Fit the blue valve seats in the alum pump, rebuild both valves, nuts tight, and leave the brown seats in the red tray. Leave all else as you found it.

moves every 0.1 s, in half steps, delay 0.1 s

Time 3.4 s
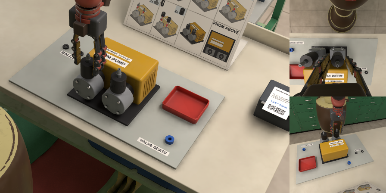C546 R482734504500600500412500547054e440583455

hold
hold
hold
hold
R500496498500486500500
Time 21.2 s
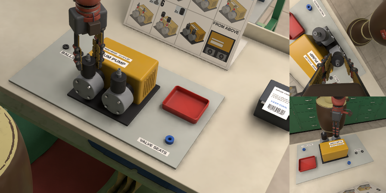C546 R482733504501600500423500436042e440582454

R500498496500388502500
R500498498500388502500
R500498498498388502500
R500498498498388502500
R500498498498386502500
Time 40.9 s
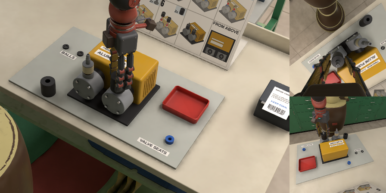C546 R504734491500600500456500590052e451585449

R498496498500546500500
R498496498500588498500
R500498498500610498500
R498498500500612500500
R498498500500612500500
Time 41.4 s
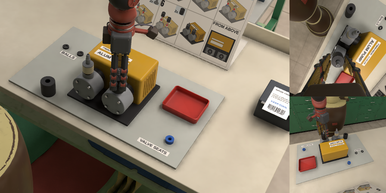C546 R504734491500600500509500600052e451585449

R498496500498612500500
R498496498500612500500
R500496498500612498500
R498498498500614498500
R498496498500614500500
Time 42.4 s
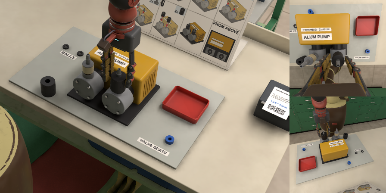C546 R504734491500600500582500442052e451585449

R498496498500612500500
R498496498500612500500
R498496498500612498500
R498498498498612498500
R498498500500612500500
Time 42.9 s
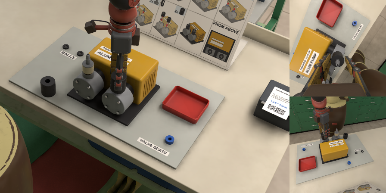C546 R504734491500600500491500400052e451585449

R500498500500612500500
R500496498500612500500
R498496498500612498500
R498496498500612498500
R498498500500612500500
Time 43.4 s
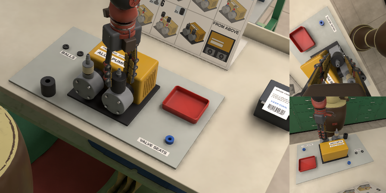C546 R504734491500600500410500457052e451585449

R498498500500612500500
R498498500500612498500
R498496498500606498500
R498496498500566500500
R498496498500524500500
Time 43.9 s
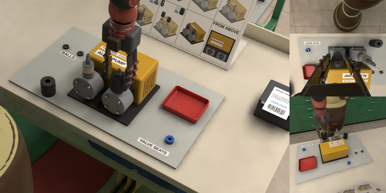C546 R504734491500600500420500561052e451585449

hold
hold
R498498500500498500481
hold
R498496498500500500500
hold
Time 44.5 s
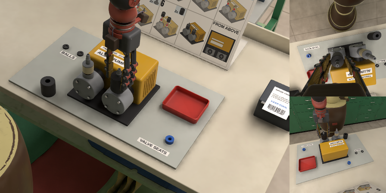C546 R504734491500600500423500564052e451585449

hold
hold
hold
R498498500
hold
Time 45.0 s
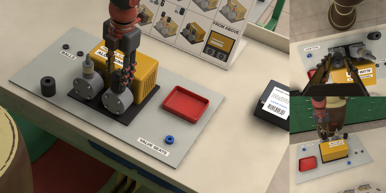C546 R504734491500600500423500564042e451585449

hold
R498498500500492500500
R498498500500454500500
R498498500500412500500
R498498500500390500500
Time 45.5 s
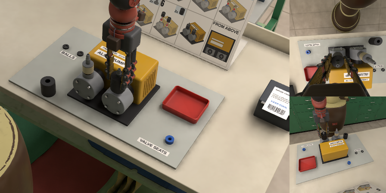C546 R504734491500600500407500536042e451585449

R498498500500386500500
R498498500500386502500
R498498500500386502500
R496498500500386502500
R496498500500386502500
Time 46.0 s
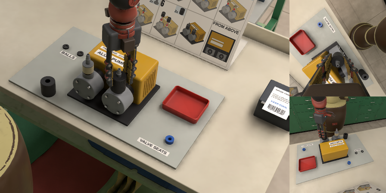C546 R505734491501600500422500437042e451585449

R496498500500386502500
R496498500500386502500
R496498500500386502500
R494498499498388502500
R494498499498388502500
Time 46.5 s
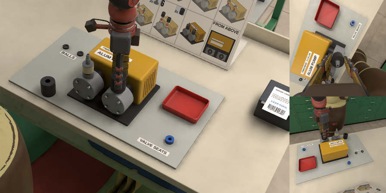C546 R505734491501600501515500401042e450585449

R494498497498386502500
R496498498498386502500
R496498498498386502500
R496498498498388502500
R496498498498388502500
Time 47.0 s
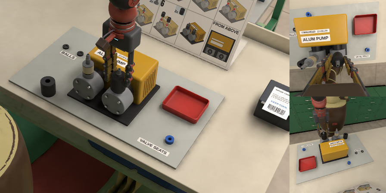C546 R505734491500600501593500464042e451585449

R496498496498388500500
R496498496498388500500
R498498496498388500500
R498498496498386500500
R498498496498386500500
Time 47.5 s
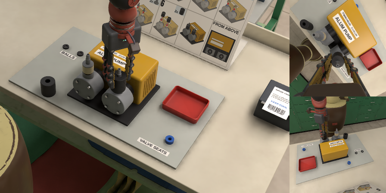C546 R504733491500600501578499563042e451585449

R498498496498388500500
R500498496498388500500
R500498498498388500500
R500498498498388500500
R500498498500394500500
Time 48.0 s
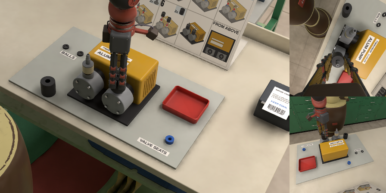C546 R504733491500600501495499600042e451585449

R500498498500434500500
R500498500498476500500
hold
hold
R500498500500500500510
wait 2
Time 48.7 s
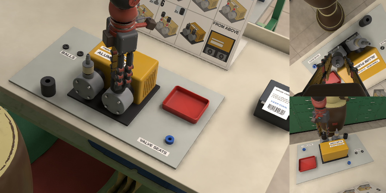C546 R504733491499600500456499590042e451585449

hold
hold
hold
R498496498500508498500
R498496498500548498500
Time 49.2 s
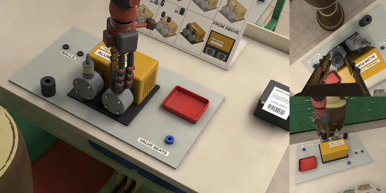C546 R504734491499600500456500590052e451585449

R498496498500588500500
R498496498500608500500
R500498498500612500500
R500498500500614500500
R498496500500614498500
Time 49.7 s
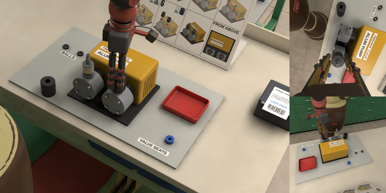C546 R504734491500600500539500592052e451585449

R498496498498612498500
R498496498500612500500
R498498498500612500500
R498498498500612500500
R498498498500612500500
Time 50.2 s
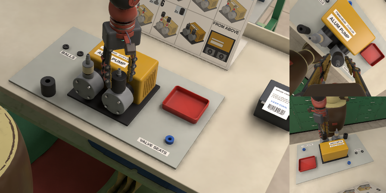C546 R504734491500600500599500512052e451585449

R500496500500612498500
R498496500500612498500
R498496498500612500500
R498498498500612500500
R498498498500612500500
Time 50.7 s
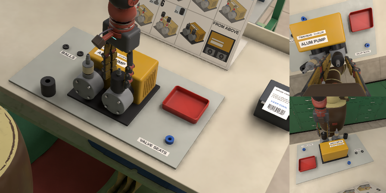C546 R504733491500600500560500420052e451585449

R498496498500612500500
R498496498500612500500
R498496500500612500500
R498498500500612500500
R500498500500612498500
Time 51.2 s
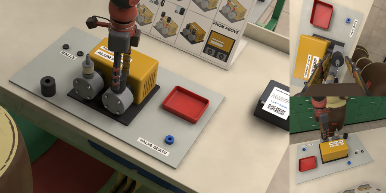C546 R504733491500600500461500408052e451585449

R498498498500612498500
R498496498500612500500
R498496498500614500500
R500496500500614498500
R498498500500612498500
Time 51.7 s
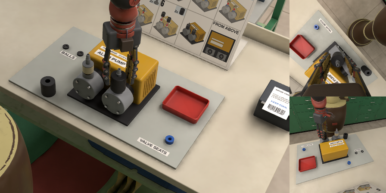C546 R504733491500600500401500488052e451585449

R498496498500612500500
R498496498500604500500
R498496498500566500500
hold
hold
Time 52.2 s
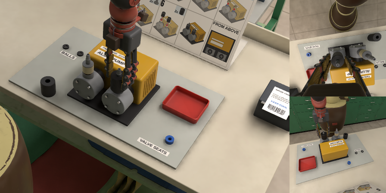C546 R504733491499600500423499564052e451585449

hold
R500498500500500498481
hold
R498498498500500500500
hold
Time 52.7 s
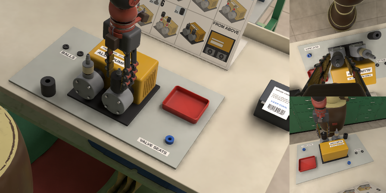C546 R504734491500600500423500564051e451585449

R498496498
hold
hold
hold
hold
